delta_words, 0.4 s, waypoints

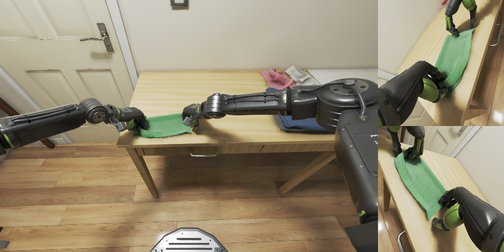R 6 523 462, -5 100 6, -59 -7 81, 43, tips 15 18 124, 21 76 126, 4 76 125, -13 76 122, -28 78 109. L -216 525 442, 4 100 6, -61 7 -79, 13, tips 16 -33 122, 21 -59 124, 4 -63 125, -12 -60 122, -28 -61 110. Base. Head 0 49. Camera 1344, 0 75 66, 100 0 0

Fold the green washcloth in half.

R up 28 near 1 tipright 1 close 1t500500500i500500500r500499500l500500500 L left 1 up 28 tipleft 2 open 4t499505501i500500501m500503500r500505500l500503500 B500500500 E500500
